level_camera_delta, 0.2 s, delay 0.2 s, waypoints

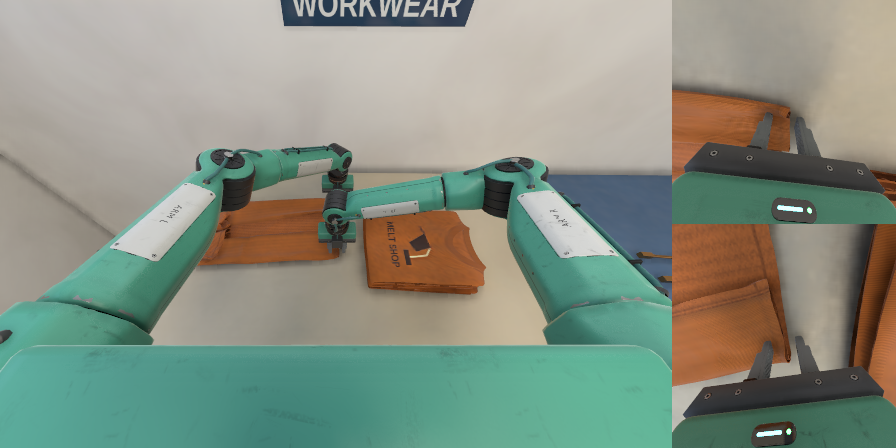R 3 649 386, 0 100 0, 100 0 0, 34. L 6 648 598, 0 100 0, 100 0 0, 33. Base. Head 0 53. Camera 665, 0 80 60, 100 0 0

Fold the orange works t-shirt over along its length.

R500504500500500502497 L500502500500500503497 B500500500 E500500
